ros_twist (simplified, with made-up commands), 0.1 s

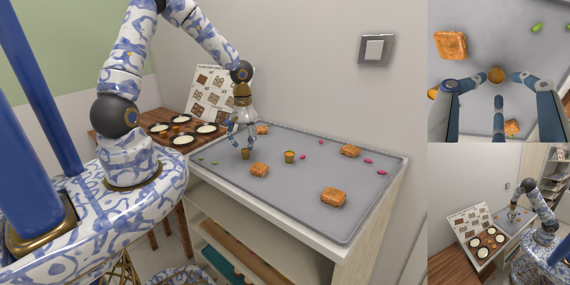R 450 -58 63, 0 0 -100, 34 94 0, 49, tips 0 -33 147, 28 16 147, -28 16 147. Base. Camera -90 -569 460, 54 70 -46, 75 -65 -11

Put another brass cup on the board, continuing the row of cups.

twist: {linear: {x: -0.012, y: -0.020, z: -0.017}, angular: {x: 0.00, y: 0.00, z: 0.00}}
gripper: {position: 0.049}
thumb: {thumb_x: 0.000, thumb_y: 0.000, thumb_z: 0.000}
index: {index_x: 0.000, index_y: 0.000, index_z: 0.000}
middle: {middle_x: 0.000, middle_y: 0.000, middle_z: 0.000}
cmd_vel: {linear: {x: 0.000, y: 0.000}, angular: {z: 0.00}}
